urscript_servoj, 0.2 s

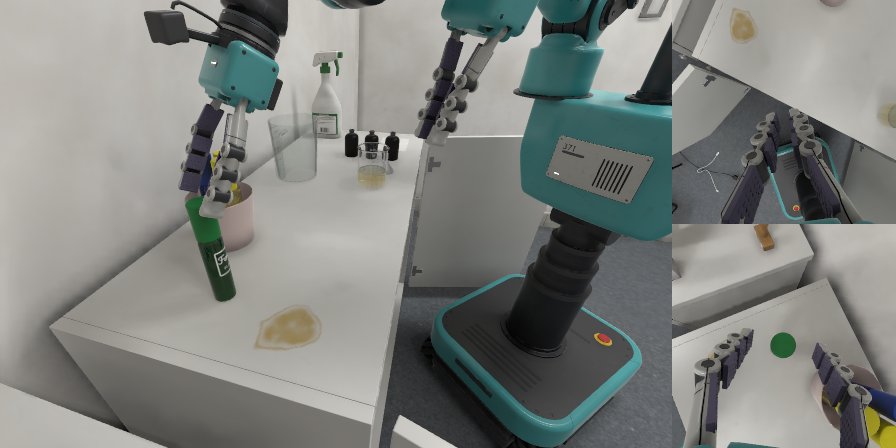R joints -7 67 107 2 60 -3, 893 -71 966, 49 8 -87, 16 -99 0, 75. L joints -15 28 126 3 74 10, 611 6 1017, 26 -12 -96, -10 -99 10, 13. Torso joints 200. Camera 908 294 1123, -40 -75 -53, -88 48 -2
servoj([-0.1172, 1.1679, 1.8634, 0.0282, 1.0471, -0.0537]) # right
rq_move(90) # right
servoj([-0.2698, 0.4912, 2.2056, 0.0509, 1.2841, 0.1709]) # left
rq_move(226) # left
set_torso([0.200])

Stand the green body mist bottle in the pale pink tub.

servoj([-0.1184, 1.2242, 1.8570, 0.0275, 1.0445, -0.0525]) # right
servoj([-0.2699, 0.4901, 2.2057, 0.0511, 1.2841, 0.1708]) # left
